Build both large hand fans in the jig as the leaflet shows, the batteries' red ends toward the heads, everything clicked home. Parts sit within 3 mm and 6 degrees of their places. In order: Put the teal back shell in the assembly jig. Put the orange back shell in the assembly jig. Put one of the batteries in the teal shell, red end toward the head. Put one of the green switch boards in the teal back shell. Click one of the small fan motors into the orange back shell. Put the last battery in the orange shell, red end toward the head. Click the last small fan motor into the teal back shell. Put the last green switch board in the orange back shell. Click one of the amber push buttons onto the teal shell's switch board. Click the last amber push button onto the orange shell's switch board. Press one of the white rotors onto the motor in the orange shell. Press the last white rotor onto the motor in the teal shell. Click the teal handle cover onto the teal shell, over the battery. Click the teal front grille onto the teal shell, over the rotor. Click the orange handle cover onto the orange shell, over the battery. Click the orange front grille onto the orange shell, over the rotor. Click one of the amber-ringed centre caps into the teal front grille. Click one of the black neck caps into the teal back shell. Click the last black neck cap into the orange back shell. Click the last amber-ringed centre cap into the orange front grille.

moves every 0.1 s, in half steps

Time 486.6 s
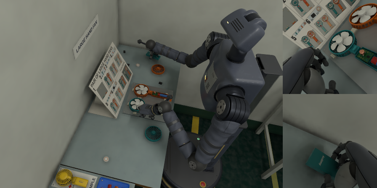C550 R544786586501600503547497588021t517521607i517571608m506543568r490540560l479540554e604746531 L527778433497600502583504444023t517479607i516426608m507456573r490458563l478460558e586753354

R501486454500464500500m500500497r500500497l500500498 L550502405500502500500m500500502r500500502
R501490452500464500500 L548500407
R500494450500464500500m500500497r500501498l500501498 L539500424r500501501l500500501
R501496452498464501500e549500503 L528502446
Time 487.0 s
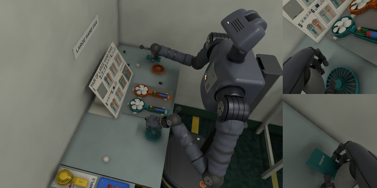C550 R544784575500600503521497598021t517521607i517571608m506543564r491540557l479540552e615748530 L537778415497600503582504444023t517480607i516426608m507456574r490459565l478461559e598745333

R501498452498464501500 L515502471r500501501
R501498452500462500500m500502499r499501499l500501499
R501498452500464500500
R501496452500464500500
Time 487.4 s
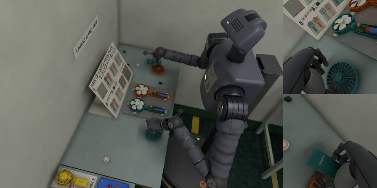C550 R544783564500600503493497600022t517521607i517571608m506545563r490541556l478541551e625747530 L538778413497600502582504444023t517480607i516426608m507456574r490460566l478461560e600743329

R501496452500464500500r500502499 L500500500500502500500
R501498452498464501500
R501498452498464501500e535484513
R501498452500464500500
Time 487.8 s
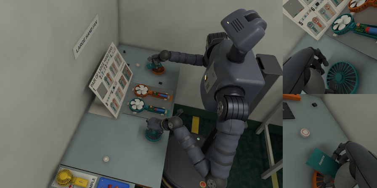C550 R544783554499600503469497595022t517521607i517571608m506545563r490543556l478541551e633745531 L538778413497600502582504443023t517480607i516426608m507456574r490460566l478461560e600743329

R501498452500462500500
R501498452498462501500
R501496452500464500500
R501496452500464500500
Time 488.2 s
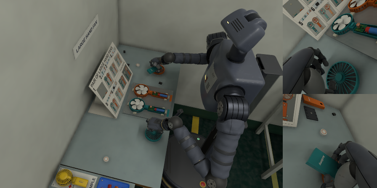C550 R544782542498600503440497580022t517521607i517571608m506545563r490543556l478541551e639741534 L538778413497600502582504443023t517480607i516426608m507456574r490460566l478461560e600743329

R501498452498464501500
R501498452498464501500e515476523
R501496452500464500500
R501498452500464500500
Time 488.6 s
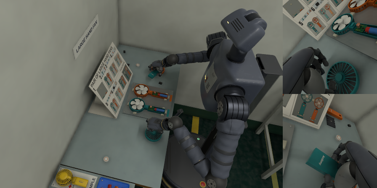C550 R544782532498600502420497560022t517521607i517571608m506545563r490543556l478541551e642737538 L538778413497600502582504443023t517480607i516426608m507456574r490460566l478461560e600743329

R500498450498464501500
R501498452500464500500
R501496452500464500500
R501496452498462501500
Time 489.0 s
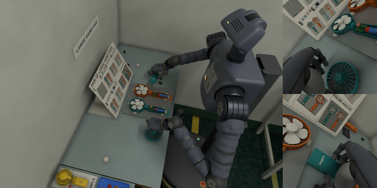C550 R544781521498600501407497536022t517521607i517571608m506545563r490543556l478541551e643733543 L538778413497600502582504443023t517480607i516426608m507456574r490460566l478461560e600743329

R501498452498462501500
R501498452500464500500
R500496450500464500500
R501496452500464500500e477480527
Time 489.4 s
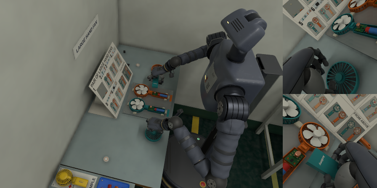C550 R544780510497600501400497508022t517521607i517571608m506545563r490543556l478541551e640729548 L538778413497600502582504443023t517480607i516426608m507456574r490460566l478461560e600743329

R501498452498464501500
R501498452498464501500
R501496452500464500500
R500496450500464500500
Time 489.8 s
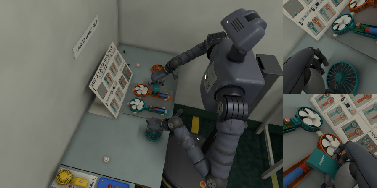C550 R544780499497600500402497480022t517521607i517571608m506545563r490543556l478541551e634726552 L538778413497600502582504443023t517480607i516426608m507456574r490460566l478461560e600743329

R500496450498464499500
R501496452498462499500
R501498452500462500500
R500498456500466500500
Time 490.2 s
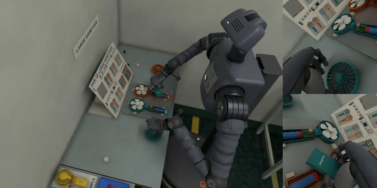C550 R544779488498600499412498453022t517521607i517571608m506545563r490543556l478541551e626725554 L538778413497600502582504443023t517480607i516426608m507456574r490460566l478461560e600743329

R501498473498480501500
hold
R500500500
hold
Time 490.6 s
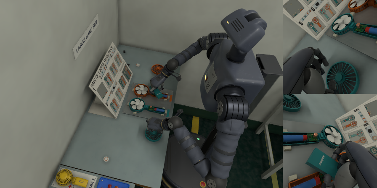C550 R544779486498600498414497448022t517521607i517571608m506545563r490543556l478541551e623726555 L538778413497600502582504443023t517480607i516426608m507456574r490460566l478461560e600743329

R499498496500498500500
R500498479500484500500
R501498460500470500500
R499498452500464500500
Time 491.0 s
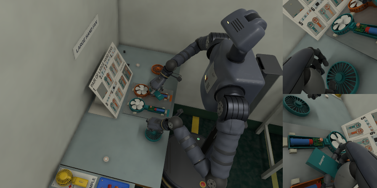C550 R544779480498600498423497436022t517521607i517571608m506545563r490543556l478541551e619726554 L538778413497600502582504443023t517480607i516426608m507456574r490460566l478461560e600743329

R500496450500464500500
R500496450500464500500
R501498452500462500500
R501500452499462498500
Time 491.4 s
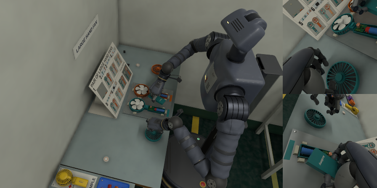C550 R544778470498600498442497419022t517521607i517571608m506545563r490543556l478541551e609730552 L538778413497600502582504443023t517480607i516426608m507456574r490460566l478461560e600743329

R501504452499464498500
R500506450498464501500
R501510454498464501500
R500520465500468500500
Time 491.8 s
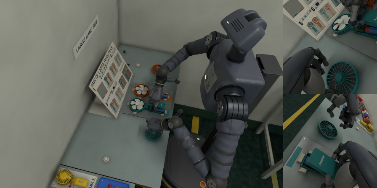C550 R544781459499600497470497405022t517521607i517571608m506545563r490543556l478541551e599733546 L538778413497600502582504443023t517480607i516426608m507456574r490460566l478461560e600743329

R500526477500476500500
R501518489498486501500
hold
hold
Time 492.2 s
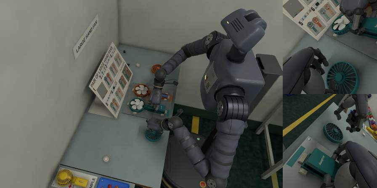C550 R544784456499600497478497402022t517521607i517571608m506545563r490543556l478541551e596735544 L538778413497600502582504443023t517480607i516426608m507456574r490460566l478461560e600743329

R500500500
R500502500 Lt500499500i500501500
R501506502 Lt500496499i501504498m500500499l501500499
R503510503502500499500t500515495 Lt500498500i500503500m499500500l501500500
R502512501 Lt500496499i501504499m500500499r500500499l500500499
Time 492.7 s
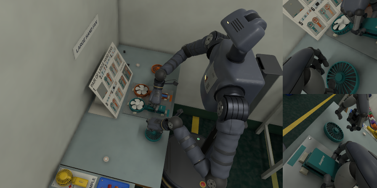C550 R544785457499600497478497402022t517521607i517571608m506545563r490543556l478541551e596735544 L538778413497600502582504443019t517477606i517429607m506456574r490460566l479461559e600743329

R500514500 Lt500500501i500500501m500500501r500500501l500500501
R500512500 Lt500501500r500500501
R500510500
R500508500
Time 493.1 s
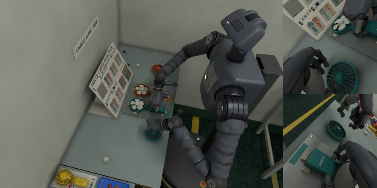C550 R544788457499600498478498402022t516521607i517572608m506545563r490543556l478541551e597735543 L538778413497600502582504443019t517477606i517429608m506456575r490460566l479461560e600743329

R500508500
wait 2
R500502500t500511497i502489496
R500500500t500504499i501496499
R500498500t500499500i500501500
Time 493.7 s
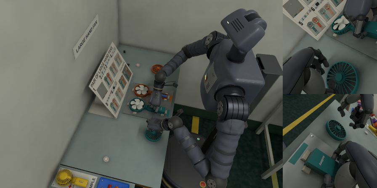C550 R544788457499600498478498402022t517521607i517572608m506545563r490543556l478541551e597736543 L538778413497600502582504443020t517477606i517429608m506456575r490460566l479461560e600743329

R500492500t500498500i500502500
R501480502t498496500i499503500
R500474508t498496501i499504500
R504482528t500497500i499504499m500499505r500498504l500500503
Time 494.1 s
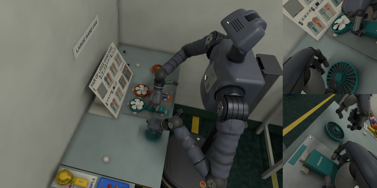C550 R544785457499600498478498402028t515517607i516575608m506545563r490543556l478541551e596734544 L538778413497600502582504443020t517477606i517429608m506456575r490460566l479461560e600743329

R508492543i500503500m500498507r500499504l500499503
R506500536i500501500m500498508r500498507l501498506
R502508516m500500506l500499504 L500502500
R501520504r500500503l500500503 L500518500
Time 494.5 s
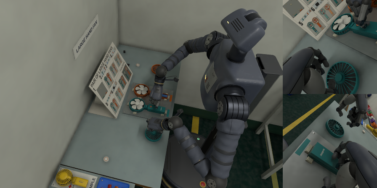C550 R545784464499600497478497402029t516516607i516578608m506543572r490540563l479540557e599730549 L538778413497600502582504443020t517477606i517429608m506456575r490460566l479461560e600743329

R500528500m500500502r500500502l500500502 L498536499
R500530500r500500502 L500544500
R503534503m500500501 L501546502
R504530507i499503505r500500501l501500501 L498538501
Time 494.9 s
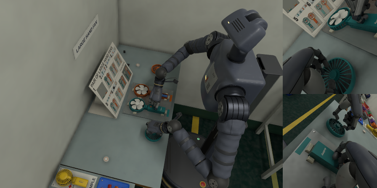C550 R545787463498600496478496403028t516516607i517575603m506543574r490540565l478540558e600731548 L538786412497600502582504443020t517477606i517429608m506456575r490460566l479461560e602744330

R504524507i499505507r500500501 L498526501
R504506507i498505508 L498512501
R504492507i498506508
R504494505i498506507
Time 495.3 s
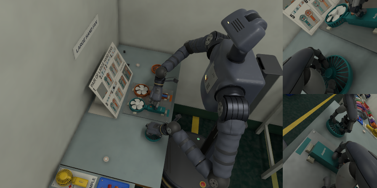C550 R545786464499600496478496403029t516516607i516576606m506544574r490540566l479540559e600731549 L538790413497600502582504443020t517477606i517429608m506456575r490460566l479461560e603744330

R501500502
Lt500500501
Ri499504502
Ri500504501
hold
Ri500504500 Lt501496500i501505500
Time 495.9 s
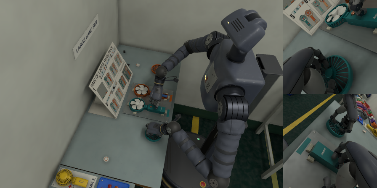C550 R545785464499600497478497402030t516516607i516578610m506544574r490540566l479540559e600730549 L538790413497600502582504443019t517477606i517429608m506456575r490460566l479461560e603744330

R499502498i499504500 Lt501495500
R499498498i499503500 Li500505500
R499494498i499502500 Lt500497500i500505500
R498490501i500499499 L500502500i500505500
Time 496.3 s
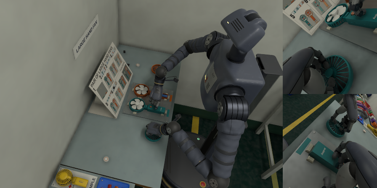C550 R545785464499600497478497402031t516516607i515581609m506544574r490540566l479540559e599730549 L537790413497600502582504443012t517473606i517435608m506456575r490460566l479461560e603744330

R495476505i501497498 Lt500498500i501505500
R490462515500506500500 Lt500497500i500500499
R472458541500518500500 Lt500499500i500501499
R455462567500528500500i500499500 L500498500t500496498i501506497m500500498r500500498l500500498
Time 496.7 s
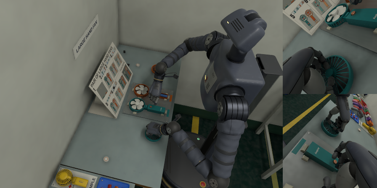C550 R543779467499600497475497403030t516516607i516579607m506544574r490540566l479540559e599726553 L537790413497600502582504443009t517471606i518437608m506456575r490460566l479461560e603744330

R445472578499532498500 L499480502t501493497i502511495m500500497r500500497
R442480581500532500500 L495460510t501489495i502513494m500500497r500500497l501500497
R441482584500534500500 L481452537m500500497r500500497
R443482583500534500500 L467454566499504498500t501488495i503513494m500500497r500500497l501499497
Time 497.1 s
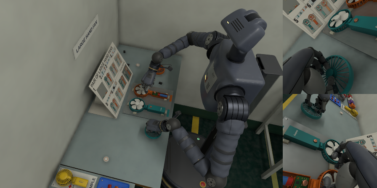C550 R530772487499600498449497414030t516516607i516578607m506544574r490540566l479540559e602718559 L536783416497600502582504443008t518470606i518438608m506456571r490460563l479461557e599746333

R443482583500532500500 L459466582499506498500m500500497r500500497
R441484584500532500500 L454480588500504500500m500500497r500500497l500500498
R440484582500534500500 L454488588500504500500m500500497r500499497l500500498
R442482581501534502500 L455490590500504500500e438510582
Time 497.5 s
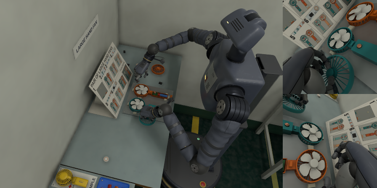C550 R517768506499600497429497430030t516516607i516578607m506544574r490540566l479540559e603713562 L526778435498600502580503440008t518470607i520438609m506456567r490460559l479460554e585752352

R444482581502532501500 L455492590501504502500i500514492m500500497r500499498l500499498
R445484578502532499500 L454494588501504502500
R456486565500526500500 L458496585500504500500
R468490547501518502500 L460500578502504499500t501488494i503513493m500499498r500499499l500499499
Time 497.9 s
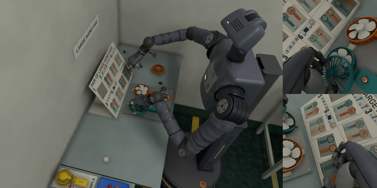C550 R505765522498600498415497448030t516516607i516578607m506544574r490540566l479540559e601712562 L517777455498600502578503437008t518470607i518438608m506456564r490459558l478459552e573751371

R484494523501510502500 L472510556502504501500
L484516532
R501498498502500499500 L493512512r499499499l500500499
hold
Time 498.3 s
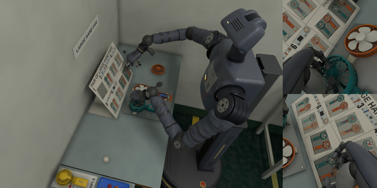C550 R503764525498600498412497452030t516516607i516578607m506544574r490540566l479540559e601712562 L512779464498600502577503436008t518470607i519438609m506455563r490458557l478458551e570750378

R500500500
hold
R500500500
L497500497
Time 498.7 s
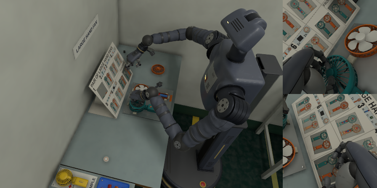C550 R503764526498600499412497452030t516516607i516578607m506544574r490540566l479540559e600712562 L512779464497600503577504436008t518470607i519438609m506455563r489457556l478458551e570750378

L494502493
L496504495
L499506498
L500508500
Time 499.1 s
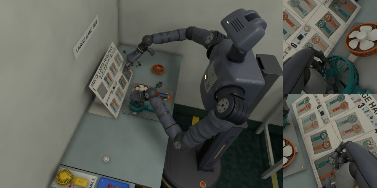C550 R503764525498600499412497452030t516516607i516578607m506544574r490540566l479540559e600712562 L511780463497600503577504436008t518470607i519438609m506455563r489457556l478458551e570750378

L500510500
L502512499
L502514499
L500520500
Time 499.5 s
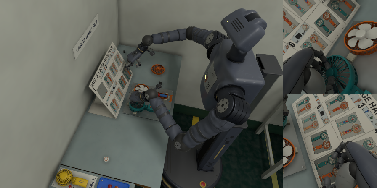C550 R503764525498600499412497452030t516516607i516578607m506544574r490540566l479540559e600712562 L512782463497600503577504436008t518470607i519438609m506455563r489457556l478458551e571751378

L499532498
L499540498
L499548498
hold
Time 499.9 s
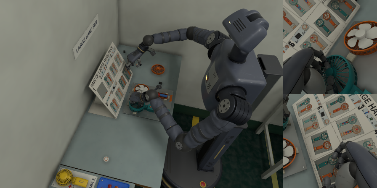C550 R504763525497600499412497452030t516516607i516578607m506544574r490540566l479540559e600711562 L512783463496600504577506436008t518469605i519437608m506455563r489457556l478458551e571751378

L499542498
L499524498
L499504498
L499502498
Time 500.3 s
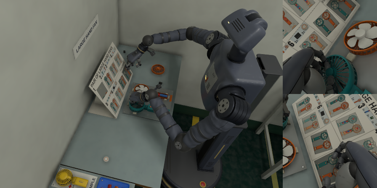C550 R504764525498600499412497452030t516516607i516578607m506544574r490540566l479540559e600712562 L512783463497600503577504436008t518469606i520437608m506455563r489457556l478458551e571751378

L499502498
hold
hold
hold
Rt500498504i499503506
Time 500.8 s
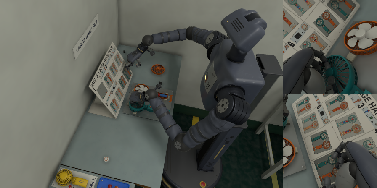C550 R503764525498600499412497452030t516516607i516578607m506544574r490540566l479540559e600712562 L511782463497600503577504436008t518469606i520438608m506455563r489457556l478458551e571751378

Rt503491512i498511514
Rt500482516i499521515
Rt498477511i501522508
Rt499483504i501513502
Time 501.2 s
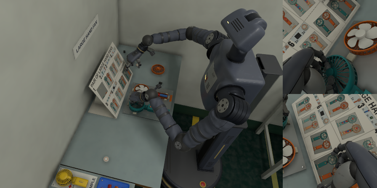C550 R503764525498600499412497452059t516498623i514600624m506544574r490540566l479540559e600712562 L511782463497600503577504436008t518469606i520437608m506455563r489457556l478458551e571751378

Rt499490500i501505500
hold
hold
R501502516t500508501i500496501 L501500498t500491496i500511495
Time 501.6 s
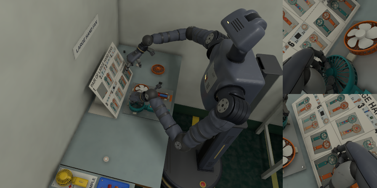C550 R503764525498600499412497452071t516488623i515605624m506544574r490540566l479540559e600712562 L511782463497600503577504436008t518469606i520437608m506455563r489457556l478458551e571751378

R500504535t500516501i500489501 L501498498t500497499i500504499
R501506554t499515501i499487501 L499496498t500501500i500499500
R504506565t499512500i499487500 L499490496t501503500i501498500
R506506571t500512500i500487500 L495474491500498500500t500504501i500497500
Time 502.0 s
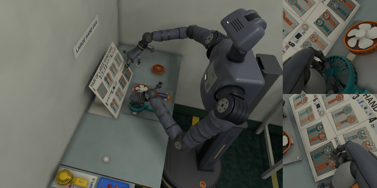C550 R504765537498600499412497452047t515505625i515591625m506544574r490540566l479540559e603709564 L512782463497600503577504436010t518471607i519436609m506455563r489457556l478458551e571751378

R505508576t500506500i500487500 L490462478t500505500i501496500
R504510578500504500500t500505500i500494500 L476470446t499508499i499491499m500501505r500500503l501501504
R502508579500508500500t500503500i500496500 L466486418500498500500t499506499i498493499m500501506r500501504l500501503e480484429
R499508575501514502500 L460498405m500500506r500502507l501502506e481480418
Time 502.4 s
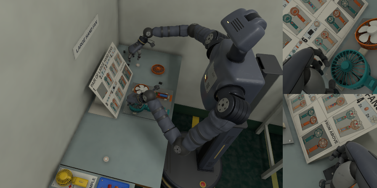C550 R505767552498600498411497454034t515512625i515580625m506544574r490540566l479540559e604708565 L508776455497600502577504437020t517478606i519429608m506456565r490458558l478459553e568748369

R496508572501520502500t500503500 L457504402500498500500m500500506r500501504l500500503
R489510570501526502500t500504500i500494500 L458508404499498498500m500500505r500499503l500500503
R477512567499528502500t500501500i500499500 L460508405499498498500i499500500m500501504r500500502l500500502
R464514556499528502500i500501500 L458508404500496500500
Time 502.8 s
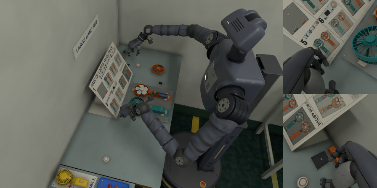C550 R502769570496600498404495471028t515517625i515575625m506544574r490540566l479540559e603709564 L497777431498600502579503438023t517480606i517427608m506456573r490459564l478460558e567745353

R450514543501528502500 L457510402m500500501l501500501
R440514530501528502500 L459510401500498500500r500500501l501500501
R435514519501528502500 L458508404500498500500r500500501
R429512508503528503500 L458508404500496500500
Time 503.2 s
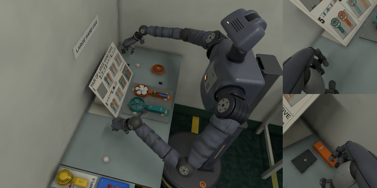C550 R492772577494600498401494490030t515516625i515578625m506544574r490540566l479540559e591714558 L489778412497600502580503440023t517480606i516427608m506456574r490459565l478460559e568739341

R429512498503526503500 L458508404r500501501l500501501
R431510491501526504500 L460508403500498500500
R434510488501526502500 L460506403500498500500
R445508489502520501500 L460506403500496500500
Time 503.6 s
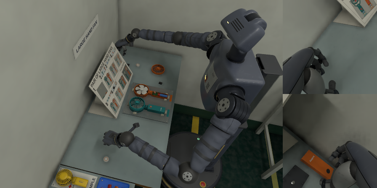C550 R475775577492600500401493512030t515516625i515578625m506544574r490540566l479540559e577716550 L478780388497600502581503442023t517480606i516427608m506456574r490460566l478461560e567734333

R457504489502516501500 L461508407
R477502494 L466506424498498501500
L476504445
R500500500501500502500 L490502472
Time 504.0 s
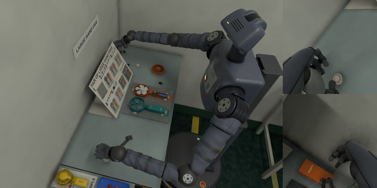C550 R469776575492600501402492519030t515516625i515577625m506544574r490540566l479540559e571715546 L471782372498600502582503443023t517480606i516427608m506456574r490460566l478461560e565730330

L498500492
hold
hold
R502518501
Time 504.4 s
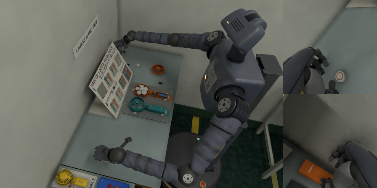C550 R469776575491600501402491519030t515516625i515577625m506544574r490540566l479540559e571715547 L470782370497600502582503443023t517480606i516427608m506456574r490460566l478461560e565729329

R505536503
R504546501
R500546500
R499538498502502499500
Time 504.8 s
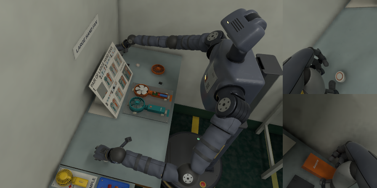C550 R470786576492600501402491520030t515516625i515578625m506544574r490540566l479540559e568718543 L470782370497600501582503443023t517480606i516427608m506456574r490460566l478461560e565730329

R499524498
R500512500500500500500
hold
hold
